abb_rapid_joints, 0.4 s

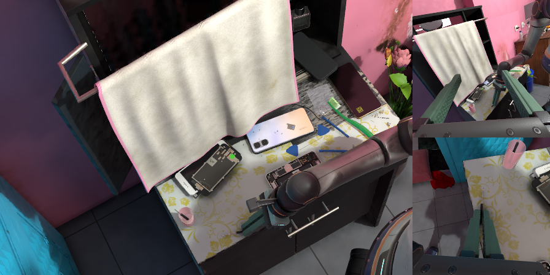R joints 12 25 -40 111 -164 70 19, 439 -91 15, 51 26 -82, 46 -89 0, 5. L joints 22 51 -8 107 134 -71 105, 403 156 350, 5 -100 -7, -97 -3 -24, 80. Torso joints 293. Camera 221 357 1518, 23 -39 -89, -95 -29 -12
T_ROB_R: MoveAbsJ [11.9,25.1,-40.1,111.4,-163.7,69.9,19.3], vmax, fine, tool0;
T_ROB_R: g_MoveTo 4.8;
T_ROB_L: MoveAbsJ [22.5,50.7,-8.4,106.8,133.5,-71.2,104.7], vmax, fine, tool0;
T_ROB_L: g_MoveTo 80.0;
Set_torso [292.8];

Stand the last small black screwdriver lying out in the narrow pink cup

T_ROB_R: MoveAbsJ [13.2,25.0,-39.7,113.4,-162.7,73.0,19.6], vmax, fine, tool0;
T_ROB_R: g_MoveTo 0.0;
